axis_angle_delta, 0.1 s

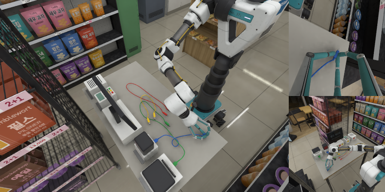R 427 257 29, -38 56 -74, 27 83 49, 4, tips 0 -11 197, 4 6 196, -4 6 196. Base. Camera 831 340 801, -30 -52 -80, -82 56 -6

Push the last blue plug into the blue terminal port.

position: 1.6 -2.5 2.2; rotation: -0.12 0.32 -0.94 13.3; gripper: 0.9; thumb: 0.0 1.6 -0.6; index: -1.5 -1.3 -0.8; middle: 1.5 -1.3 -0.8
base: 0.0 0.0 0.0
